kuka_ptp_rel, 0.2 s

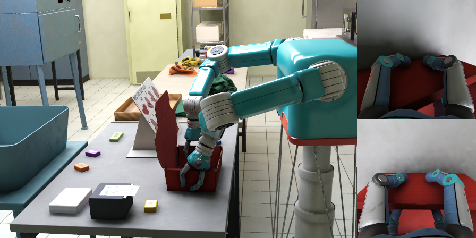R joints 81 36 -98 92 85 -63 -58, 440 -128 39, -1 0 -100, -65 76 1, 50, tips 0 -29 123, 29 0 123, 0 34 125, -33 0 125. L joints 76 30 -99 100 47 -73 -40, 457 107 23, 42 11 -90, 68 62 39, 33, tips 0 24 122, 23 0 121, 0 -23 121, -24 0 121. Torso joints 486. Base. Camera 333 1661 714, 9 -96 -28, -100 -8 -4

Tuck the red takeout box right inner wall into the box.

R: PTP_REL {A1 0.72, A2 0.02, A3 -1.23, A4 2.27, A5 -4.20, A6 0.39, A7 4.29}
R: GRIP(45.1)
R: SET_index({index_x -3.0, index_y 0.0, index_z -0.4})
R: SET_ring({ring_x 1.3, ring_y 0.0, ring_z -0.6})
L: GRIP(32.7)
